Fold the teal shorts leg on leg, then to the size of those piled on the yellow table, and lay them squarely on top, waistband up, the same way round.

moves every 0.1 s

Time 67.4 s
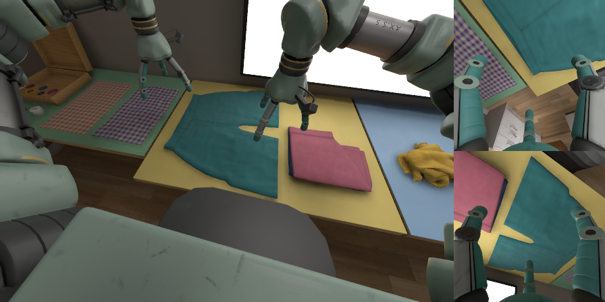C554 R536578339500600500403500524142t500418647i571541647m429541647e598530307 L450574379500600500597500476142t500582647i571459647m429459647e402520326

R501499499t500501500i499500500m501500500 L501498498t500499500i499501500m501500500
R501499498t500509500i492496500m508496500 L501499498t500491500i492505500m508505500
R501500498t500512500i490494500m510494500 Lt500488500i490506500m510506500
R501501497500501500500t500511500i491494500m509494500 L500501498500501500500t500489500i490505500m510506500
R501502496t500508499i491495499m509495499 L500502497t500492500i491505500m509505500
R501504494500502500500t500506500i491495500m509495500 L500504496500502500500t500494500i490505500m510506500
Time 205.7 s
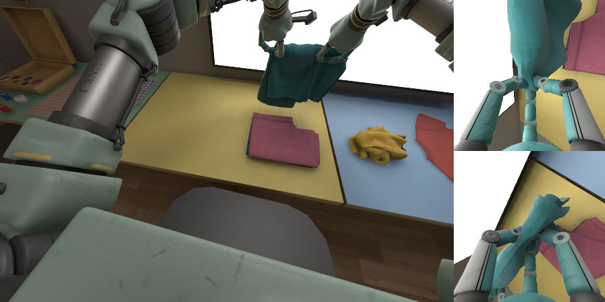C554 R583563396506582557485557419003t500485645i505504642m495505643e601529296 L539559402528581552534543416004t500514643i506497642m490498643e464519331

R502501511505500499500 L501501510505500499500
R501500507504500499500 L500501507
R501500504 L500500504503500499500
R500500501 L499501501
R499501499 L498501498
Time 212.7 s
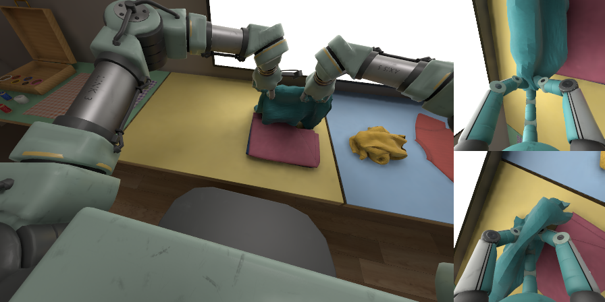C554 R580593380528582551485556418003t500485645i505504642m495505643e606539295 L536588386523582552535543417004t500514643i506497642m490498643e455528336

R496514482 L495514481e496512503
R495514481 L495514481e497509502
R495514481499500500500 L495514481499500500500
R495514481 L495514482
R496514482 L495514482
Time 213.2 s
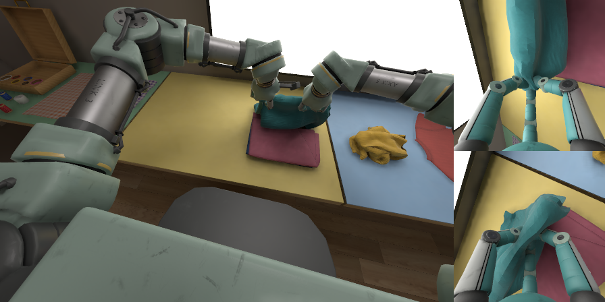C554 R578598373527582550485555418003t500485645i505504642m495505643e609541293 L534594379522583551534542416004t500514643i506497642m490498643e453531336

R496514482 L495514482
R496515482499500500500 L495515482
R496514482 L495514482499500501500
R495514482 L495514482
R496514482 L495513482
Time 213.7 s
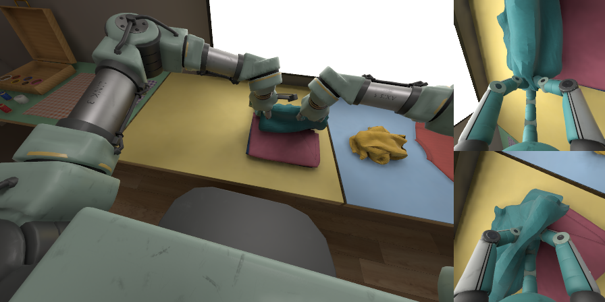C554 R577604367527583549485554417003t500485645i505504642m495505643e612544291 L533600372522584550534542416004t500514643i506497642m490498643e452533337

R495514482499500500500 L495514482
R495514481 L495514482
R495513482 L495514481499500500500
R496513481 L495514481
R496513481499500500500 L495513482
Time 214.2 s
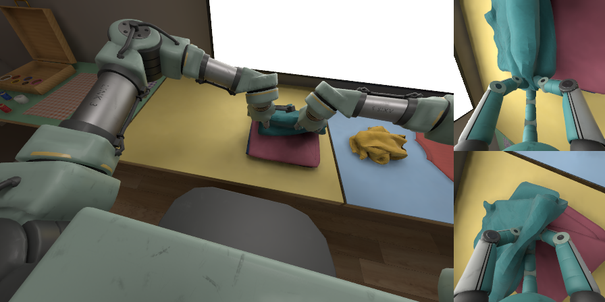C554 R576610360527583548485553417003t500485645i505504642m495505643e614547290 L532606366522584550534541415004t500514643i506497642m490498643e451535337

R496513481 L495513482499500500500
R495513481498500501500 L495513482
R495513481 L495514481498500500500
R495512481 L495514481
R495512480499500500500 L495513481
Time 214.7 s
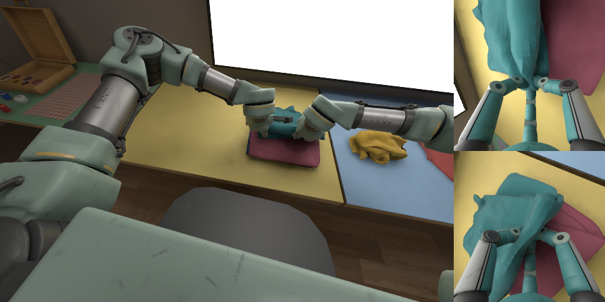C554 R574616353526584547484552416003t500485645i505504642m495505643e615550288 L530612359522585548534540415004t500514643i506497642m490498643e451538338

R495511480499501500500 L495513481498500501500
R495510480498500500500 L495512481i476514480
R495510479 L495512481
R495509479 L495511480
R495509479 L495511480
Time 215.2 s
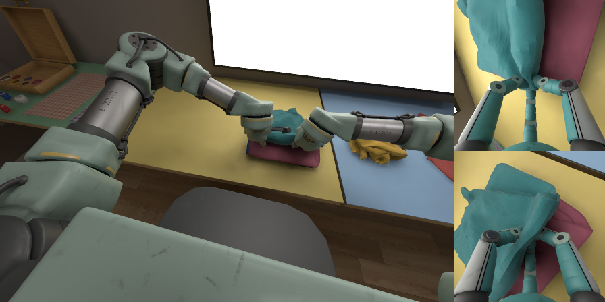C554 R573620346526585545484550415003t500485645i505504642m495505643e617552287 L529617352521586547534539414004t500514643i506497642m490498643e452541338

R495507479e501500499 L494510480
R495506480e500497500 L494509481
R496505482i477486480e499494501 L495507483
R496504483 L496505485
R496504485 L496504486
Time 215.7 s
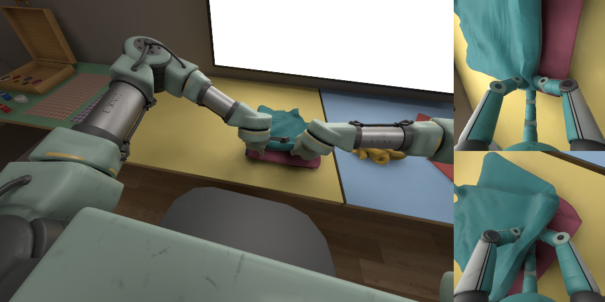C554 R571623339526585546484550415003t500485645i505504642m495506643e617551286 L528620346521586547534539414004t500514643i506497642m490498643e453543338

R497502487 L497504488
R498502490 L497503490
R498501492 L497502493
L498501495
hold
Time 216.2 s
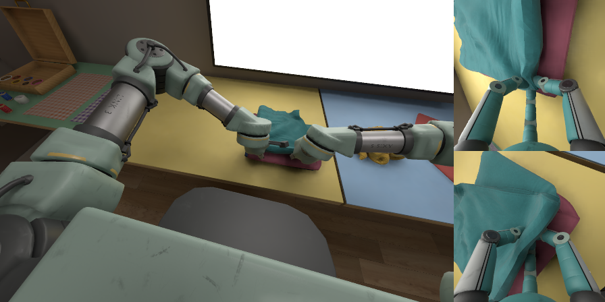C554 R571624337526585546484550415003t500485645i505504642m495506643e617552286 L527622343521586547534539414004t500514643i506497642m490498643e454544338

R499499497
hold
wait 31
R499498499 L498498499499500500500
R499496499499500500500 L498496499
R498492500498500500500 L497492499498499500500
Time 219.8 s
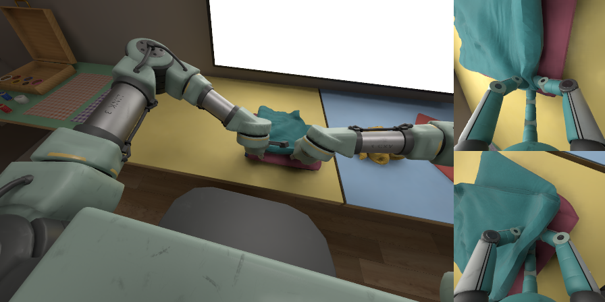C554 R571624336526585545484550415003t500485645i505504642m495506643e617552286 L527622343521586546534538414004t500514643i506497642m490498643e454544338

R497488501497500500500 L497488500497499500500
R496484502496500501500 L496484500496499501500
R496481502495500501500 L495481501495499501500
R495479502494500501500 L495479501495499501500
R495478501494499501500 L494479501494499501500
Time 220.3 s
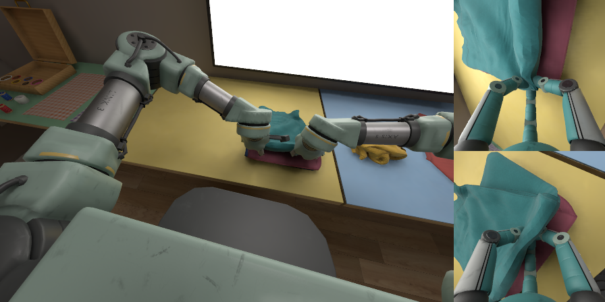C554 R570619337525588541484545412003t500485645i505504642m495506643e617548287 L526617343520588542535534413004t500514643i506497642m490498643e451540338

R494478501495499501500 L494478501495500501500
R494478501495499501500 L494478501495500501500
R494478500496499501500 L494478500496500501500
R494478499496499501500 L494479499496499501500
R493479499496499501500 L493479498496499501500
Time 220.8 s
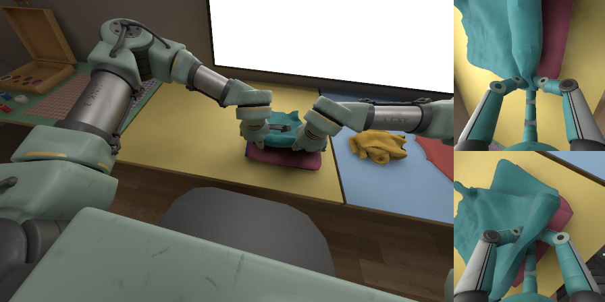C554 R568612337524591535484539409003t500485645i505504642m495505643e616542287 L524609344519591537534529411004t500514643i506497642m490498643e447535337

R493479499496500501500 L493479497496499501500
R493481498496500500500 L493480497496499501500
R494483498497500500500 L493483497
R495486498 L495487497498499500500
R496490498 L496491497
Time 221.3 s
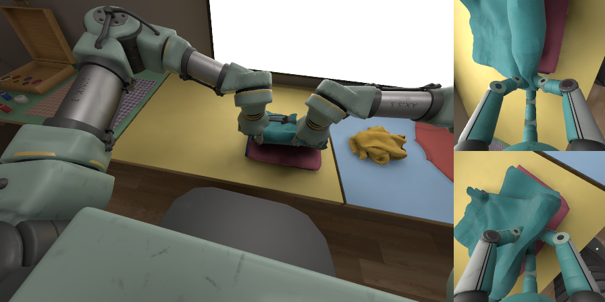C554 R565605337523592531485535408003t500485645i505504642m495506643e614538288 L522603343518593533535525410004t500514643i506497642m490498643e445530337

R498494498499500500500 L497494498499500500500
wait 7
R500499499
hold
hold
R500500498 L499500499
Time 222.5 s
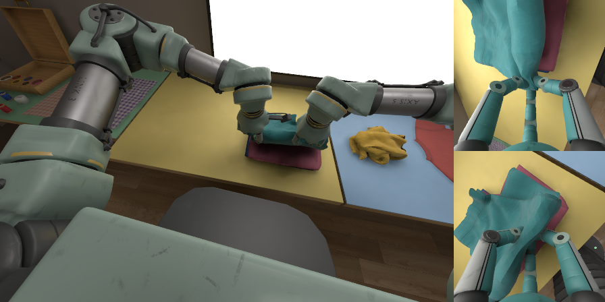C554 R565604337523592530485534407003t500485645i505504642m495506643e614537288 L521602343518593532535524410004t500514643i506497642m490498643e444530336

R500501498 L499501498
R500504497 L500504497
R500507496501500500500 L500508496501500500500
R501511494 L501512494
R501514493502500500500 L501515493502500500500
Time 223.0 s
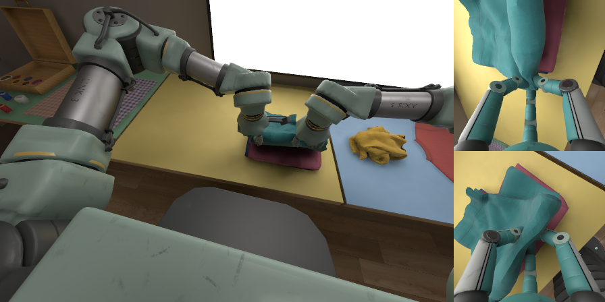C554 R565606336523592531485535408003t500485645i505504642m495505643e614539288 L522604342518593532535524410004t500514643i506497642m490498643e445531337

R501516492 L501516492502501500500
R501516492502501499500 L501517492502501500500
R501516491502501499500 L501517493502501499500
R501517491502501499500 L501517493502501499500
R501517491502501500500 L500518493502501499500
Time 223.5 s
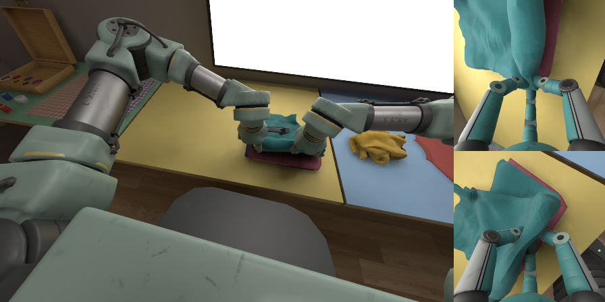C554 R566613333524591533484537409003t500485645i505504642m495505643e615543288 L522611340518592534535527410004t500514643i506497642m490498643e447535338

R501517491502501500500 L500518492502501500500
R501517491502501500500 L500518492502500500500
R501516491502501499500 L501517492502500500500
R501515491 L501516493502500500500
R500513492502501499500 L500514494502501500500
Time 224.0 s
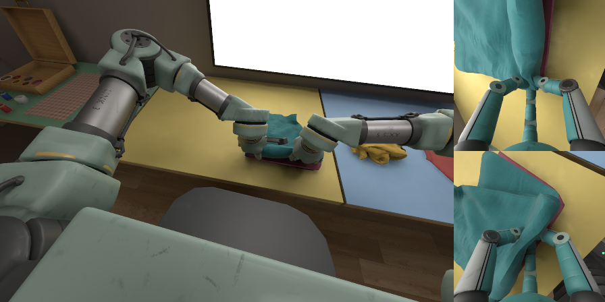C554 R567620330524590535483539410003t500485645i505504642m495505643e616548288 L523618337519591536534529410004t500514643i506497642m490498643e450540338

R500509494 L500510496
R500506495 L499507497
R500503497
hold
hold
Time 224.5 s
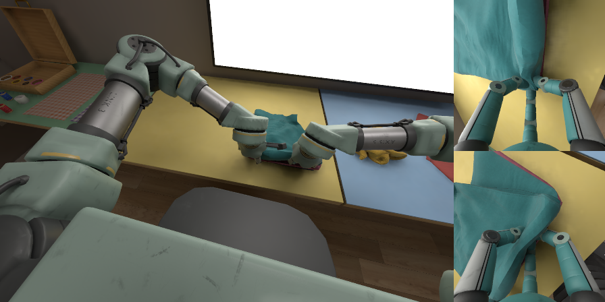C554 R567623329525590536483541410003t500485645i505504642m495506643e616550288 L523621336519591537533530411004t500514643i506497642m490498643e451542338

hold
hold
hold
hold
hold
hold
hold
hold
L500499499
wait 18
R500499499
hold
hold
hold
hold
hold
hold
hold
hold
Rt500522487i479487483m521485482 Lt500482490i479512483m526511481
Rt500509494i493495494m507493493 Lt500494496i492504493m512503492
Rt500492500i512506503m487504502 Lt500510501i512493502m493492501
Rt500485502i521511505m479509504 Lt500516503i520488504m484487503
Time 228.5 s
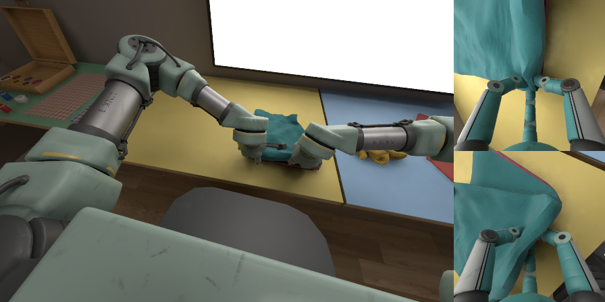C554 R567623329525590536483541410011t500481645i509506643m491507643e616550288 L523621336519591537533530411012t500518644i510494642m488494643e451542338

Rt500484502i523512505m477511504 Lt500517504i522487505m482486504
Ri520510503m480510503 Li515492503
Rt500497500i507504501m492504501 Lt500503501i505497501m495497501
Ri501500500m499500500
Ri497498500m503498500
R499498499t500501500 L499498499
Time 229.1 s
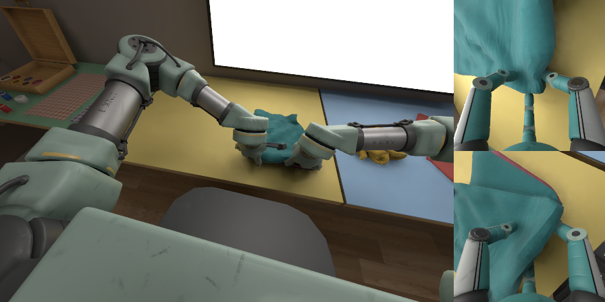C554 R567623329525590536483541410047t500469647i527516647m473516647e616550288 L523621336519591537533530411046t500531647i527485647m473484647e451542338

Rm502499500
R499497499
L499498499
hold
L499498499
R499498499
R499497499 L499497499
R498494498 L499495498
